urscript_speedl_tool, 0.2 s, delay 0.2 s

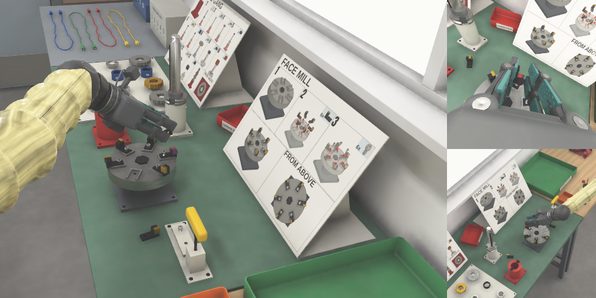R -110 533 914, 62 63 46, 60 -1 -80, 22. Camera 700, 3 54 84, 100 -5 0

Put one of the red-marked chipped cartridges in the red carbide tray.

speedl(in_tool([0.133, -0.103, 0.228, 0.04, -0.10, -0.04]), a=5)
rq_move(255)
